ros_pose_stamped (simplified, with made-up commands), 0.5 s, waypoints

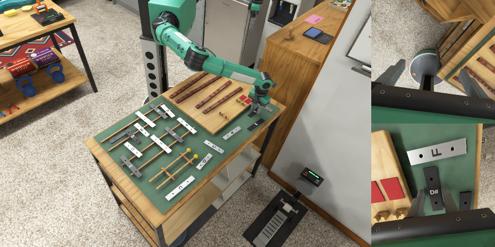R 694 -414 30, 0 -1 -100, 89 -46 0, 34. L 550 33 309, 0 0 -100, 0 -100 0, 110. Base. Camera 643 -1478 1054, -22 62 -76, 94 33 0
right_pose: {position: {x: 0.6939, y: -0.4135, z: 0.0301}, orientation: {x: 0.854, y: 0.520, z: -0.002, w: 0.002}}
right_gripper: {position: 0.0338}
left_pose: {position: {x: 0.5500, y: 0.0327, z: 0.3093}, orientation: {x: -1.000, y: 0.000, z: 0.001, w: 0.001}}
left_gripper: {position: 0.1100}
base: {forward: 0.0000, left: 0.0000, turn_left: 0.000}

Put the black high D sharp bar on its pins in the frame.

right_pose: {position: {x: 0.6937, y: -0.4139, z: 0.0206}, orientation: {x: 0.854, y: 0.520, z: -0.001, w: 0.003}}
right_gripper: {position: 0.0148}
left_pose: {position: {x: 0.5493, y: 0.0326, z: 0.3096}, orientation: {x: -1.000, y: 0.000, z: 0.001, w: 0.000}}
